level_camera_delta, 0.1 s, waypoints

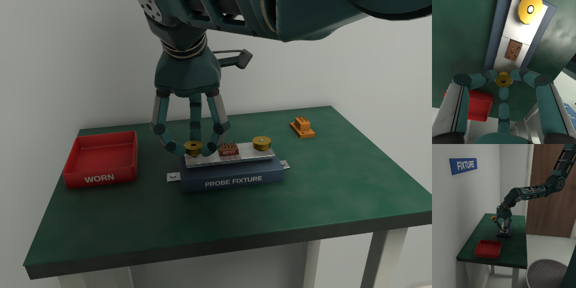R -44 266 485, 0 100 -1, -6 -1 -100, 28, tips 0 -23 151, 19 11 151, -19 11 151. Base. Camera 326, -2 48 88, 100 4 0

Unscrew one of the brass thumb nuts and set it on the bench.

R499500501500554500510t500494501i504503501m495503501 B500500500
